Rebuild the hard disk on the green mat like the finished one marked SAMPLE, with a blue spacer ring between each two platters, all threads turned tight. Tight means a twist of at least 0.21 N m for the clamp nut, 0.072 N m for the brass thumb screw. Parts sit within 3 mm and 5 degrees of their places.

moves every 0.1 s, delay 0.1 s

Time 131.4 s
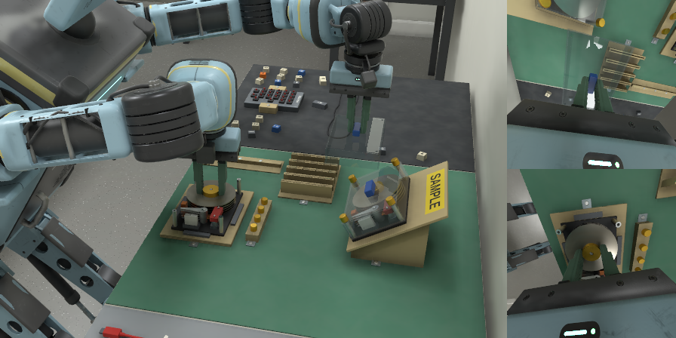C531 R484683535501600500595500469031e474607461 L554661553500600499403500522013e508619614

R500500500500553500500
R500500500500553500500
R500500500500552500500e498490505
R500500500500552500500
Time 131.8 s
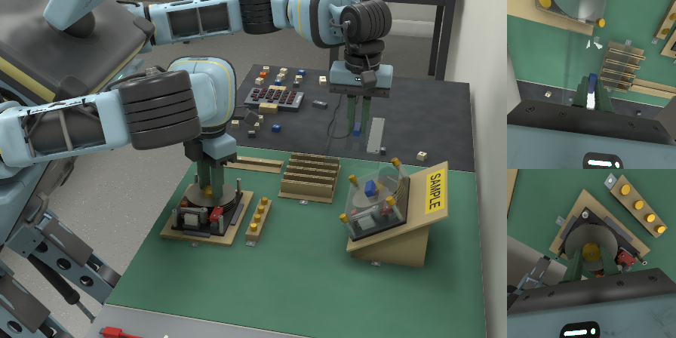C531 R484683535501600500544500410031e473602462 L554661553500600499403500522013e508619614

R500500500500553500500
R500500500500553500500e497489506
R500500500500553500500
R500500500500552500500e496486507
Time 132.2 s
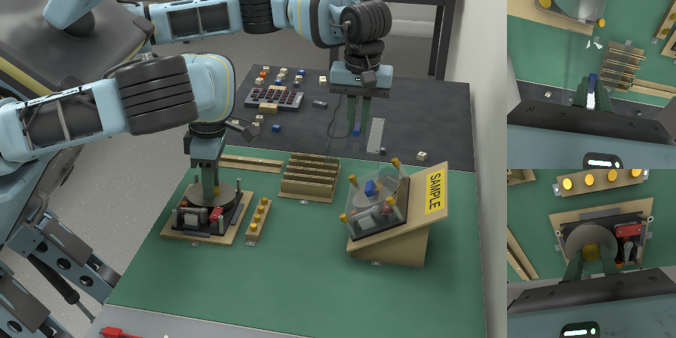C531 R484683535501600500466500406031e472598464 L554662553500600499403500522013e508619614

R500500500500550500500
R500500500500533500500
R499500500500513500500
hold
